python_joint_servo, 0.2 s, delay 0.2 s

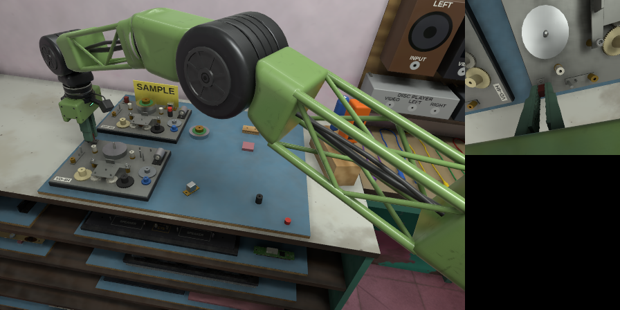R joints -15 70 39 0 71 -28, 1136 293 40, 0 0 -100, -68 73 0, 11. Torso joints 619. Base. Camera 386 444 556, 58 -52 -62, -62 -78 8
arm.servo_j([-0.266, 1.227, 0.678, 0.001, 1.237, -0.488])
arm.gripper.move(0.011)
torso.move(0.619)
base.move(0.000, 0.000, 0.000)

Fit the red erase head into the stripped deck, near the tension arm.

arm.servo_j([-0.266, 1.230, 0.686, 0.002, 1.225, -0.493])
arm.gripper.move(0.000)
